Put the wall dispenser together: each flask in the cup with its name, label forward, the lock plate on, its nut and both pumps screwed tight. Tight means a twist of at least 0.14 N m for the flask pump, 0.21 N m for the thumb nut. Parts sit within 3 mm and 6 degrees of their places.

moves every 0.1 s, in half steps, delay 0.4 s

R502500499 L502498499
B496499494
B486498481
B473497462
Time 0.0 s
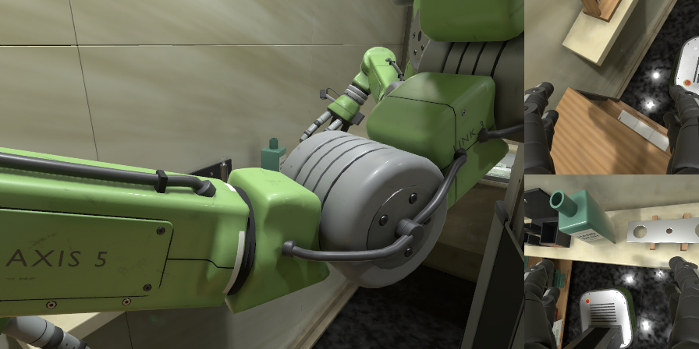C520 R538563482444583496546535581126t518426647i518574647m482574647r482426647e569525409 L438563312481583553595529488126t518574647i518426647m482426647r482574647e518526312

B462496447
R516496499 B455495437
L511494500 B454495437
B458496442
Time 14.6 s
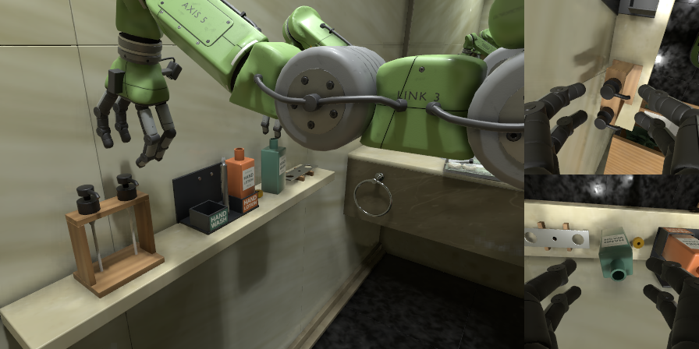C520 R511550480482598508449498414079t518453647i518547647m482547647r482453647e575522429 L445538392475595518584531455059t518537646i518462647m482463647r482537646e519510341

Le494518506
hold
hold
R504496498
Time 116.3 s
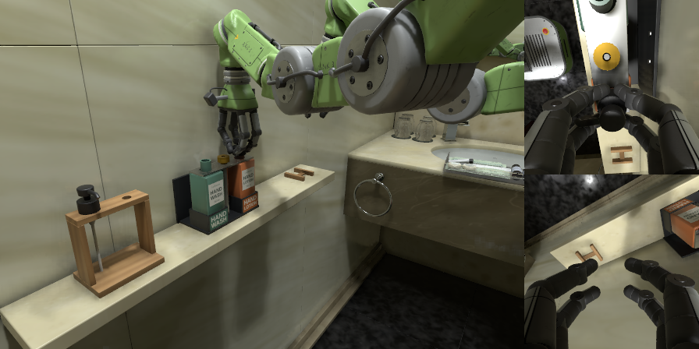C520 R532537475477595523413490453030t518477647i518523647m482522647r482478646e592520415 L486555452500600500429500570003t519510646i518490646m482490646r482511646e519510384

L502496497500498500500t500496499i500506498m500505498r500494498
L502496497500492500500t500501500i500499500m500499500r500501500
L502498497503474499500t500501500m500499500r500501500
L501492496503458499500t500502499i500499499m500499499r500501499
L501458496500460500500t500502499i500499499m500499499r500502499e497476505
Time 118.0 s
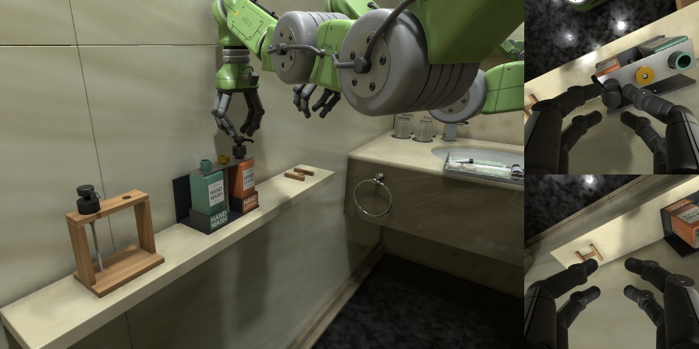C520 R532537475477595523413490453030t518477647i518523647m482522647r482478646e592520415 L486544451500600500416500446023t519519646i518481646m482481646r482519646e519499383

L499498497500392500500e500488500
L499498497500392500500e497494501
L501498496500394500500e498500499
L502498497500394500500e500502500
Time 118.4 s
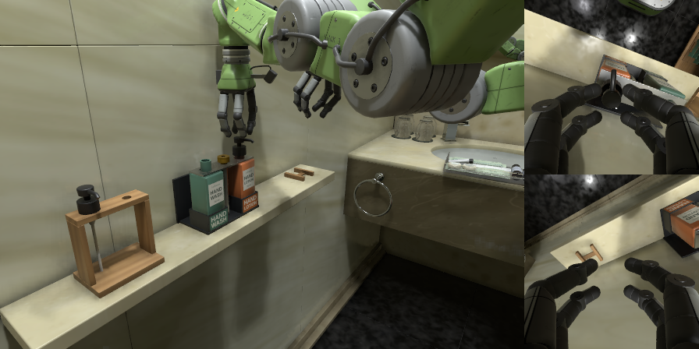C520 R532537475477595523413490453030t518477647i518523647m482522647r482478646e592520415 L486544451500600500476500403023t519519646i518481646m482481646r482519646e519495382

L502504497500400500500e500504500
L501540496500436500500
L501570496500474500500
L501558496
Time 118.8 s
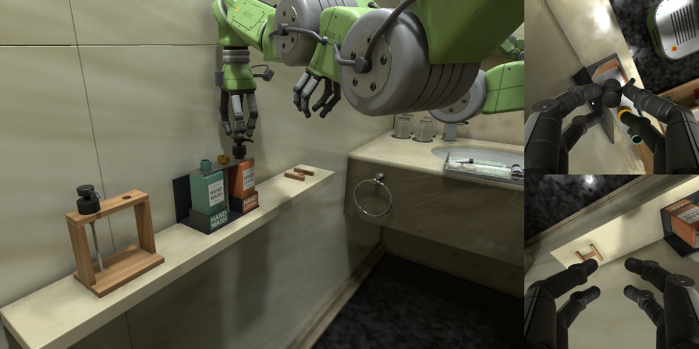C520 R532537475477595523413490453030t518477647i518523647m482522647r482478646e592520415 L486544451500600500551500414023t519519646i518481646m482481646r482519646e519493382

L501520498
L501500498
hold
Lt500498500i500502500m500502500r500498500
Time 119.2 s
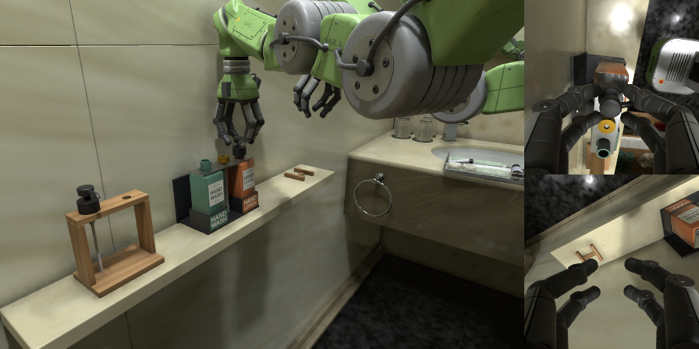C520 R532537475477595523413490453030t518477647i518523647m482522647r482478646e592520415 L486552451500600499585499447023t519519646i518481646m482481646r482519646e519497382

Lt500496500i500504500m500504500r500496500
L499496497i500504500
L499496497502502501500t500496500i500504500m500504500r500496500
Lt500496500i500504500m500504500r500496500
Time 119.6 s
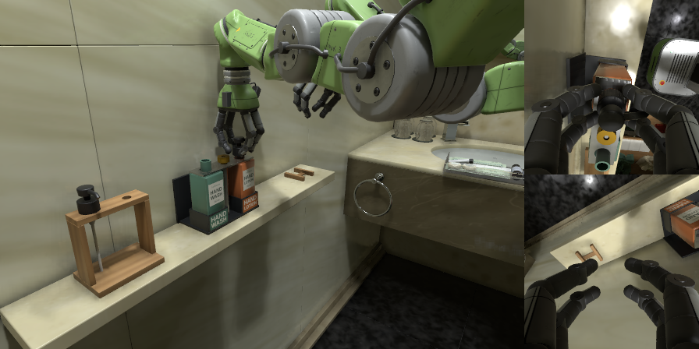C520 R532537475477595523413490453030t518477647i518523647m482522647r482478646e592520415 L486555451500600500585500447023t519519646i518481646m482481646r482519646e519499382

L502498497500502500500t500496500i500504500m500504500r500496500
L502498497500510500500t500496500i500499500m500504500r500501500
L502500497500548500500t500498499i500506498m500505498r500495498
L502500497500588500500t500492496i500515494m500514494r500486494
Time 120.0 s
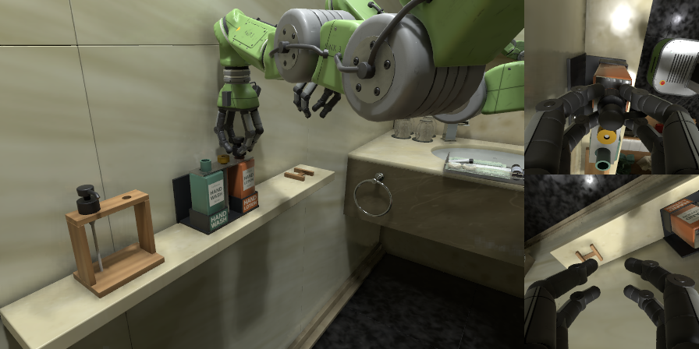C520 R532537475477595523413490453030t518477647i518523647m482522647r482478646e592520415 L486555451500600500584500446014t519515646i518485646m482485646r482515646e520499382

L499498497500610500500t500489494i500521490m500519490r500479490
L499498497500616500500t499487494i500520490m500520490r500480490
L501498496500618500500r500480491
L502496497500618500500t499488494m500519491
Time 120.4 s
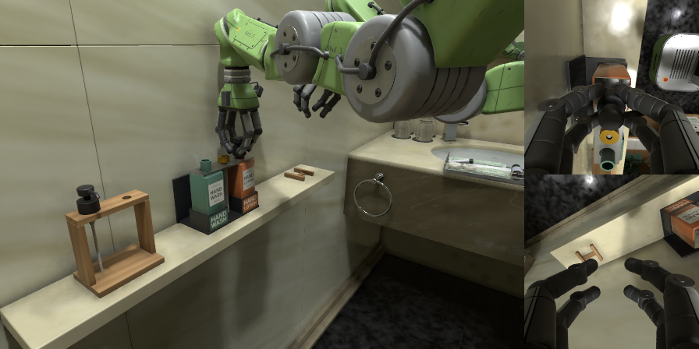C520 R532537475477595523413490453030t518477647i518523647m482522647r482478646e592520415 L486555451500600500576500435010t519512646i518486647m482487647r482515646e520500382

L502496497500618500500r500480491
L502496497501616498500i500519491
L501496496500616500500
L499496497500616500500
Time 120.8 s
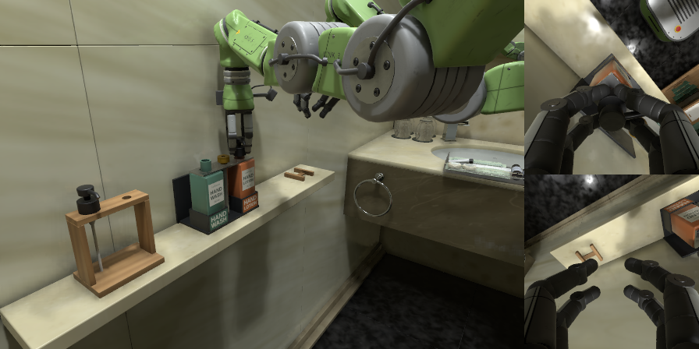C520 R532537475477595523413490453030t518477647i518523647m482522647r482478646e592520415 L486555452500600500506500400004t519510645i518490645m482490645r482511645e519503382

L502498497500618500500
L502496497500618500500
L502496497500616500500
L501496496500616500500
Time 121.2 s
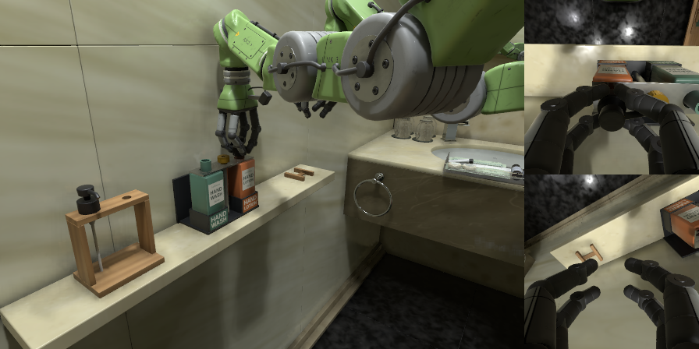C520 R532537475477595523413490453030t518477647i518523647m482522647r482478646e592520415 L486555451500600500430500429003t519509645i518490645m482490645r482511645e519506383

L501498496501616498500
L501498496502610501500
L501496498502572501500
L502496497
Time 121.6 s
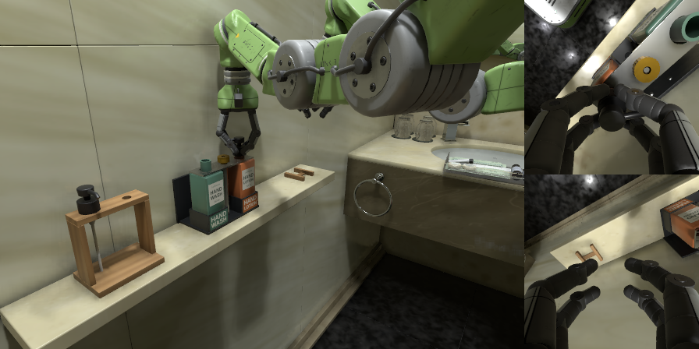C520 R532537475477595523413490453030t518477647i518523647m482522647r482478646e592520415 L486555452500600500400500504003t519509645i518490645m482490645r482511645e519508383

hold
hold
L501496496500498500500t499491496i500514493m500515493r500485493
L501496496500494500500t500497499i500505498m500505498r500495498
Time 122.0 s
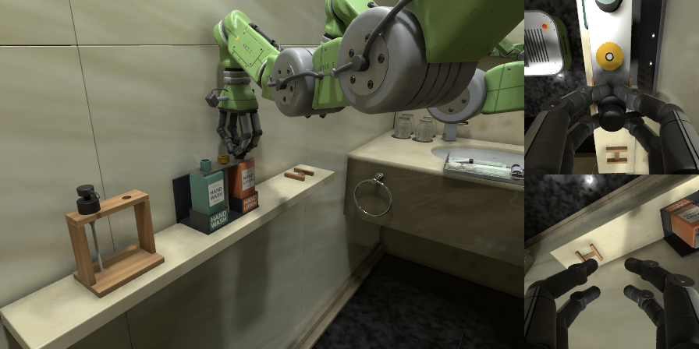C520 R532537475477595523413490453030t518477647i518523647m482522647r482478646e592520415 L486555452500600500427500569003t519509645i518490645m482490645r482511645e519511383

L501496496500474500500t500501500i500499500m500499500r500501500
L502490497500458500500t500501500i500499500m500499500r500501500
L501456498500460500500t500501500i500499500m500499500r500501500
L501426498500466500500t500502499i500498499m500499499r500502499
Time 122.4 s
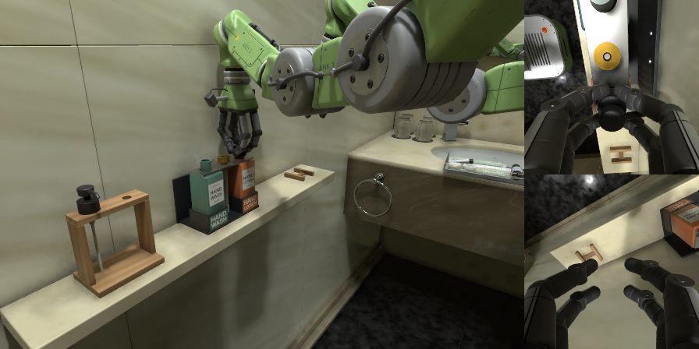C520 R532537475477595523413490453030t518477647i518523647m482522647r482478646e592520415 L486555451500600500427500569004t519510645i518490645m482489645r482511645e519511383

L499434497502444501500t500502499i500497499m500497499r500502499
L502476494498414499500t499504500i500495500m500496500r500503500
L502498494499396497500t499504501i500495501m500496501r500504501
L499498497500392500500t499504501m500497501
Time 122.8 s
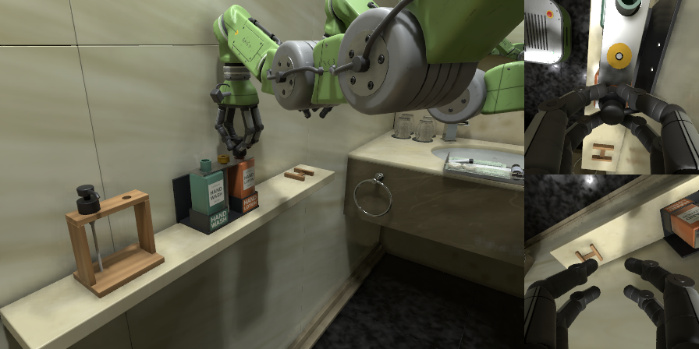C520 R532537475477595523413490453030t518477647i518523647m482522647r482478646e592520415 L486547452500600500412500547009t519512645i518487645m482487645r482514646e518505384

L499500497500394500500t500503501i500498501m500497501r500502501
L501498498500394500500e500486500
L501500496500392500500i500499501
L503500495500392500500r500501500
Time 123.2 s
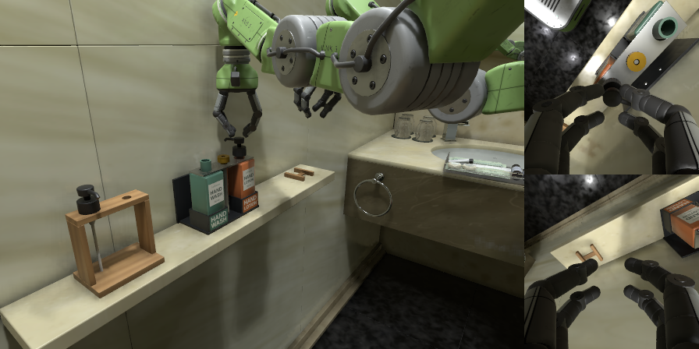C520 R532537475477595523413490453030t518477647i518523647m482522647r482478646e592520415 L486544451500600500402500481019t518517646i518482646m482483646r482517646e519500383

L501498496500394500500
L501498496501394498500
L499498497500392500500e498490499
L501498496500392500500e500498500
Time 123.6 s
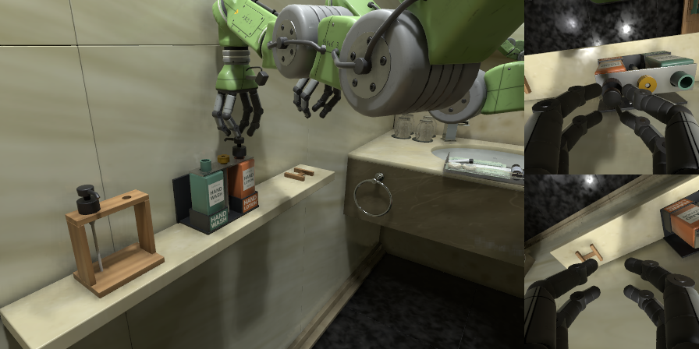C520 R532537475477595523413490453030t518477647i518523647m482522647r482478646e592520415 L486545452500600500435500424022t519519646i518481646m482481646r482519646e519497383

L502498497500394500500e500502500
L501496496500394500500e498496499
L502500497500392500500e499500502
L501504498500400500500e499506502
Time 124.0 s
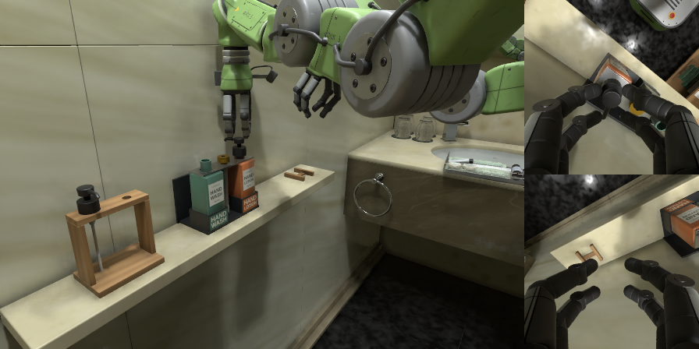C520 R532537475477595523413490453030t518477647i518523647m482522647r482478646e592520416 L486545451500600500515500401022t519519646i518481647m482481646r482519646e519493382

L502540497500436500500
L499570497500474500500
L501558496
hold
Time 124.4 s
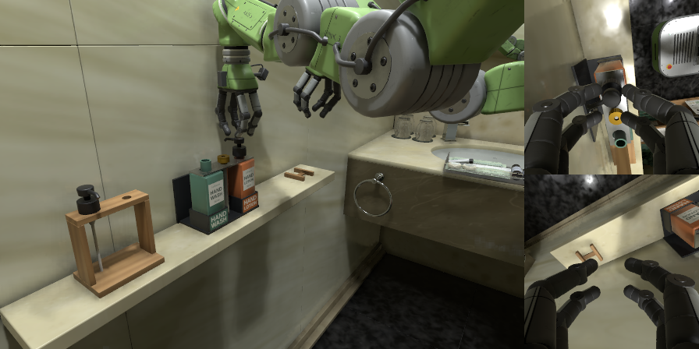C520 R532537475477595523413490453030t518477647i518523647m482522647r482478646e592520415 L486544452500600500573500432022t519519646i518481647m482481646r482519646e519493382

hold
L502498497
Lt500498501i500503500m500502501r500498501
Lt500496500i500505499m500504500r500496500
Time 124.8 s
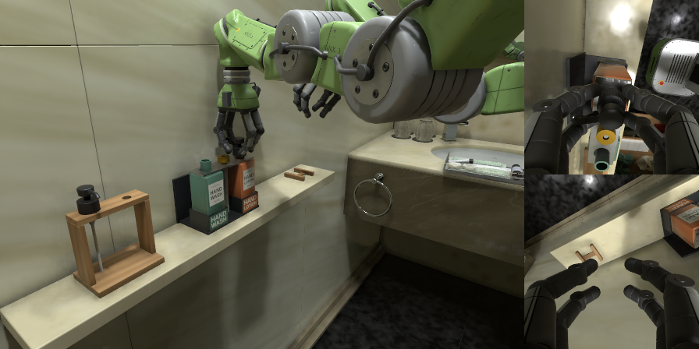C520 R532537475477595523413490453030t518477647i518523647m482522647r482478646e592520416 L486555452500600500585500448022t519519646i518481647m482481646r482519646e519499382

Lt500496500i500505500m500505500r500495500
L501500498500502500500t500495500i500505500m500506500r500494500
Lt500495500i500505500m500505500r500495500e497512501
Lt500495500i500500499m500502500r500499500
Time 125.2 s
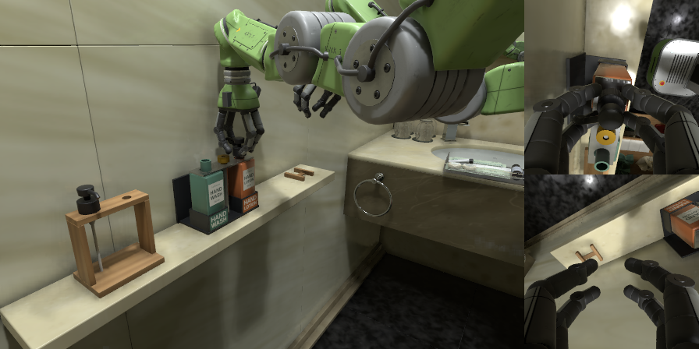C520 R532537475477595523413490453030t518477647i518523647m482522647r482478646e592520416 L486555451500600500585500447020t519518647i518482647m482482647r482519647e519499382

L501500496500508500500t500497499i500505498m500505498r500494498
L501500496500544500500t500492496i500514494m500515494r500485494
L501500496502580501500t500487493i500523490m500523489r500478489
L502498497503600499500t500491495i500517493m500516493r500485493
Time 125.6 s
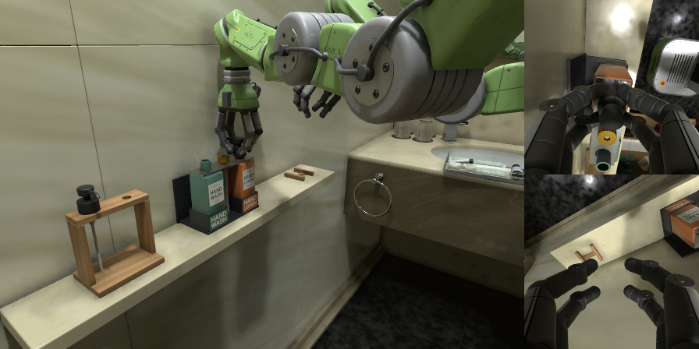C520 R532537475477595523413490453030t518477647i518523647m482522647r482478646e592520416 L486555452500600500585500447011t519513647i518486647m482486647r482514647e519500382

L502498497500604500500t499490495i500517492m500516492r500484492
L499498497500606500500t499489495i500518491m500517492r500483492
L501498498500606500500t499487494i500521490m500519491r500481491
L502496497500606500500i500520490
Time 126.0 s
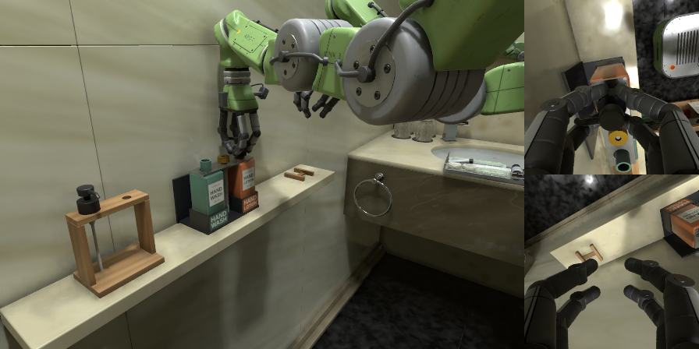C520 R532537475477595523413490453030t518477647i518523647m482522647r482478646e592520416 L486555452500600500559500419005t519510646i518489646m482490646r482510646e519502382

L502496497500604500500t499486493i500521490m500519490r500480490
L502496497500604500500
L501498496502604501500
L499496497502606501500
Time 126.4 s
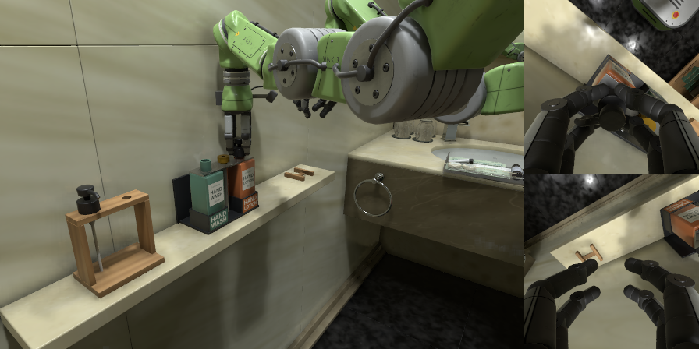C520 R532537475477595523413490453030t518477647i518523647m482522647r482478646e592520416 L486555452500600500488500401005t519510645i518490646m482490645r482511646e519504382

L501496496500606500500
L502496497500604500500
L501498498502604501500
L501498498502604501500
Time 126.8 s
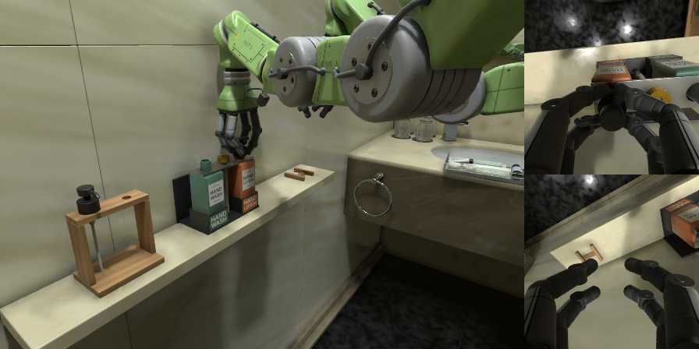C520 R532537475477595523413490453030t518477647i518523647m482522647r482478646e592520416 L486556452500600500423500436004t519510645i518490645m482491645r482510645e519507383

L501496496500604500500
L501496496500606500500
L501496498502598501500
L502498497502564501500t499489495i501517492m501516493r501483492
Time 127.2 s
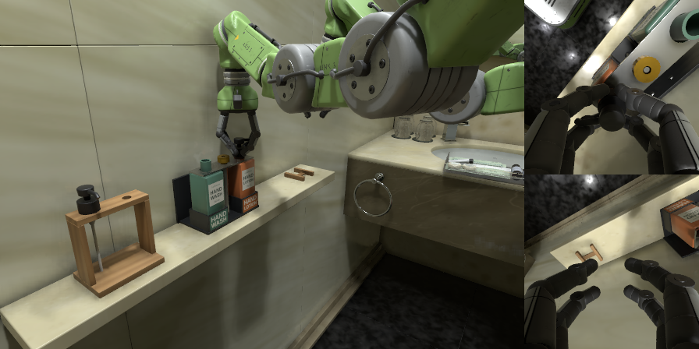C520 R532537475477595523413490453030t518477647i518523647m482522647r482478646e592520416 L486556452500600500400500505004t519510645i518490646m482491645r482510645e519509383

Lt499487494i501520490m501517491r501481491
Li501521489m501518491r501480490e494510506
Lm501518491r501480490
Li501521490
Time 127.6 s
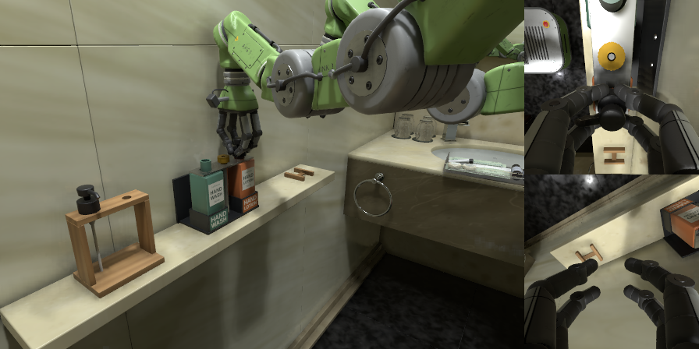C520 R532537475477595523413490453030t518477647i518523647m482522647r482478646e592520416 L486556451500600500427500568004t519510645i518490646m482491645r482510645e519511384

hold
hold
L501496498500506500500
L501496498500510500500
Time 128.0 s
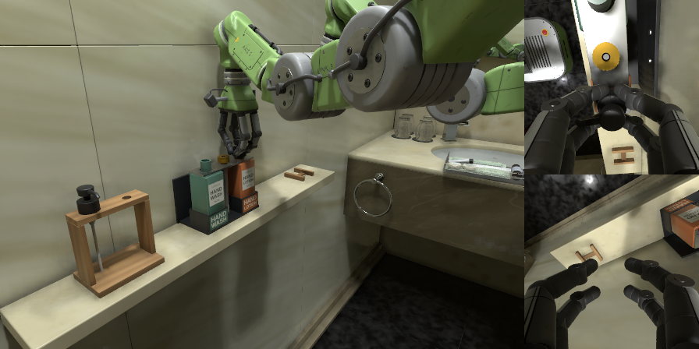C520 R532537475477595523413490453030t518477647i518523647m482522647r482478646e592520416 L486556451500600500430500571004t520510645i518490646m482491645r482510645e519512384

L499496497503510499500m500519490r500480490
L499496497503510499500
L499496497501510498500
L501498498500512500500
L501498498502512501500
L502496497503510499500
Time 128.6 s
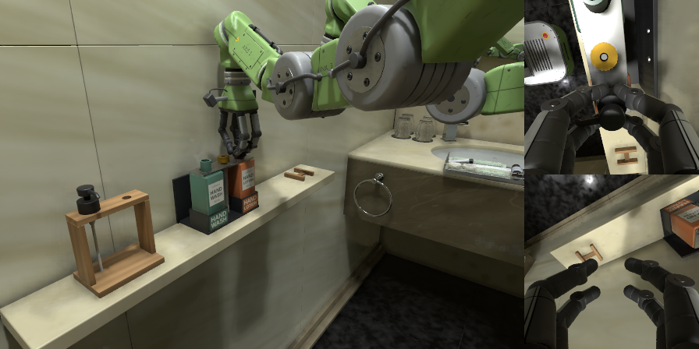C520 R532537475477595523413490453030t518477647i518523647m482522647r482478646e592520416 L486556451500600500434500575004t520509645i518489646m482491645r482510645e519513384

L502496497501510498500
L501498498501512498500
L499498497503512499500
L499496497503512499500
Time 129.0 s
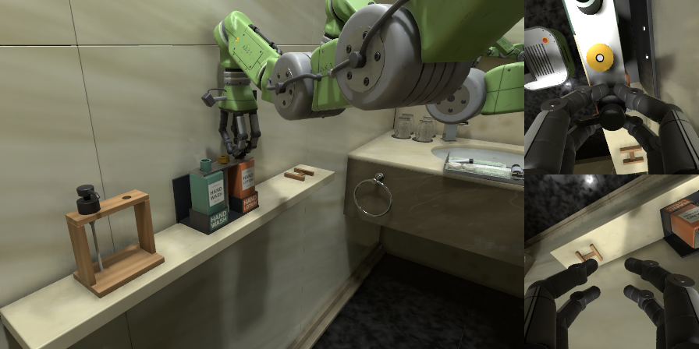C520 R532537475477595523413490453030t518477647i518523647m482522647r482478646e592520416 L486556452500600500438500579004t520509645i518489646m482491645r482510645e519512384

hold
L499498497500500500500
hold
hold
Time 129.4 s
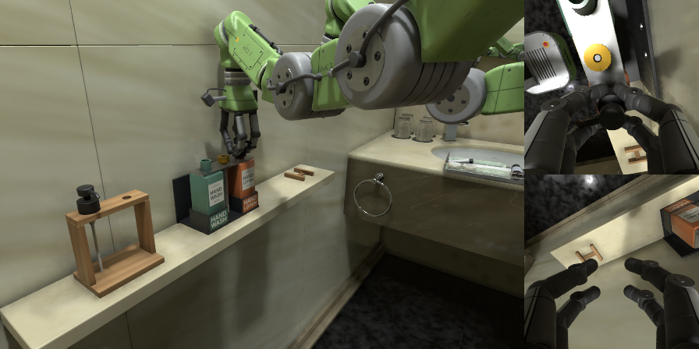C520 R532537475477595523413490453030t518477647i518523647m482522647r482478646e592520416 L486556452500600499443500582005t521509645i518489646m482493645r482509645e519512384

hold
L501498496503502499500
hold
L499498497503506499500
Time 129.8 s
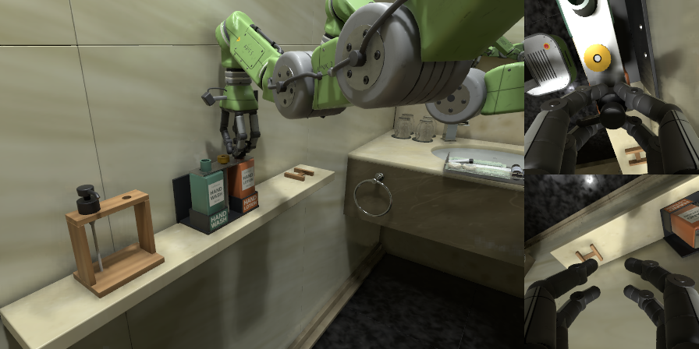C520 R532537475477595523413490453030t518477647i518523647m482522647r482478646e592520416 L486556452499600498442501582005t521509645i518488646m482494644r482508645e519512385

L499498497503510499500
L499498497501512498500
L499498497501512498500
L499498497502498501500
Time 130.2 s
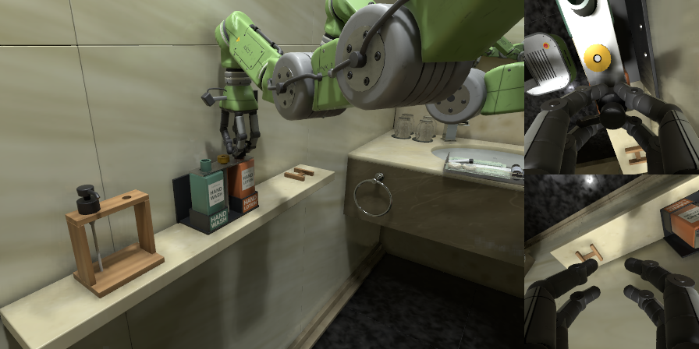C520 R532537475477595523413490453030t518477647i518523647m482522647r482478646e592520416 L486556451499600499443501582005t521509645i518488646m482494644r482508645e519512384

hold
hold
hold
hold
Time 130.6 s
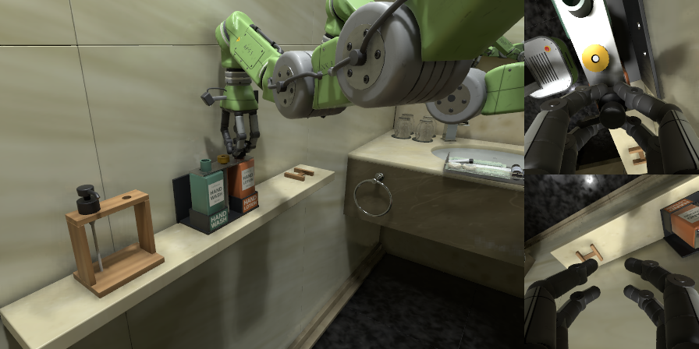C520 R532537475477595523413490453030t518477647i518523647m482522647r482478646e592520416 L486556452499600498446501584005t521509645i518488646m482495644r482507644e519512385

Lt498488494m500514492r500484492
Lt498493496i500514493m500507496r500491495
Lt499503500i500502498m500495501r500503500
L499496497t498509501i500493500m500487503r500511502
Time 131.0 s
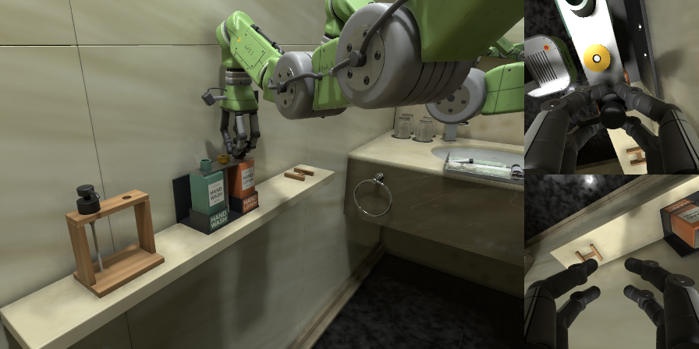C520 R532537475477595523413490453030t518477647i518523647m482522647r482478646e592520416 L486556451498600498444501583005t521509645i518488646m482495644r482507644e519512385

L501484496t498510501i500493500m500486502r500512502
L501466496t498509501i500494500m500485502r500512502
L499444494t498503500i500497500m500487502r500505501
L498430489501498498500t499500500m500490502
L496432466502474501500i500501500m500498501r500499500
L490444441502448504500t500499500m500503500
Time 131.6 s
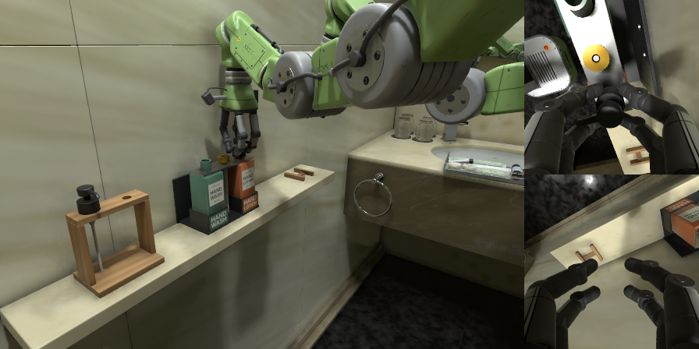C520 R532537475477595523413490453030t518477647i518523647m482522647r482478646e592520416 L486555452498600498444500583019t520517646i518482647m482488645r482515646e519512385

L485468421504426505500m500505499
L480486410507414504500i500501500
L473498409509410504500
L470498414509408504500
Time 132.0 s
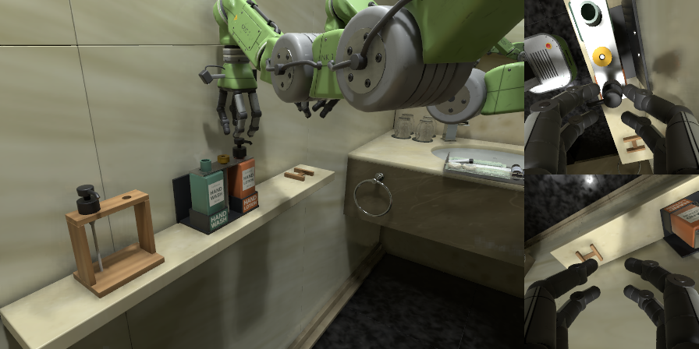C520 R532537475477595523413490453030t518477647i518523647m482522647r482478646e592520415 L485542450498600500439499579025t518520646i518479647m482476647r482520647e518505384

L466500423509406504500
L462502430511408502500
L460502433511408502500
L460500436513410502500
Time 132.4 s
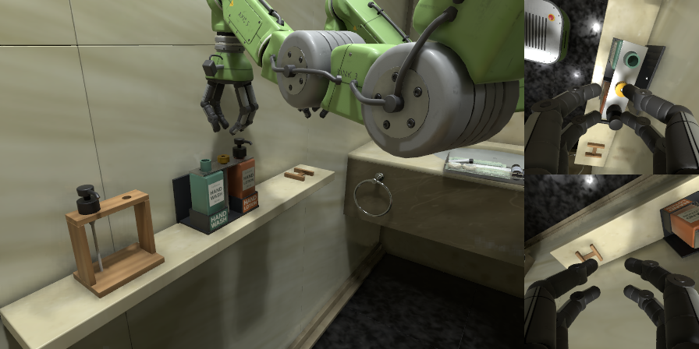C520 R532537475477595523413490453030t518477647i518523647m482522647r482478646e592520416 L481538433494600503406493533023t518519646i518481646m482480647r482519646e521506370

L459500438514410500500
L458500439516410501500
L457498441517410499500e498508466
Re499500502 L457498441517410499500e494516472
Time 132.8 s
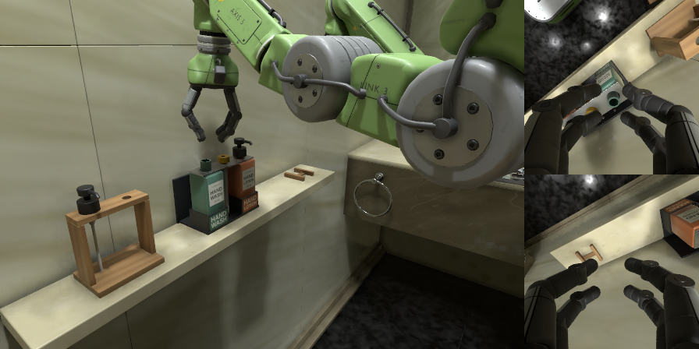C520 R532537475477595523413490453030t518477647i518523647m482522647r482478646e592520416 L472538417488599506409491460023t518519646i518481646m482481646r482519646e522508355

L454500442520412499500
L452500442520412499500
L449498443521412497500
L444498442524412496500
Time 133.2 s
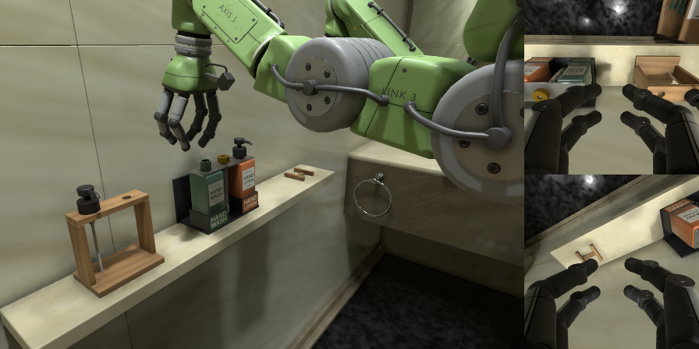C520 R532537474477595523413490453030t518477647i518523647m482522647r482478646e592521416 L463538405484598509451500413023t518519646i518481646m482481646r482519646e522510348

L437500442524412496500
L432500446524414496500
L431498453524424496500
L435500457521436497500
